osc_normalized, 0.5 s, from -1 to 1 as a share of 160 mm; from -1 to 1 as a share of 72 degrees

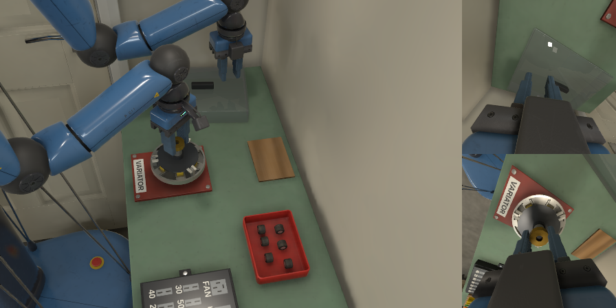R 399 142 108, 0 0 -100, 46 89 0, 34. L 479 399 110, 0 0 -100, -86 -50 0, 28. Base. Camera 603 -538 908, -7 64 -76, 99 16 3

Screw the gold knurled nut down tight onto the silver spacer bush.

[0.002, -0.002, -0.003, 0.000, 0.000, -0.816, 0.48, 0.000, 0.000, 0.000, 0.000, 0.000, 0.000, 0.40, 0.000, 0.000, 0.000]
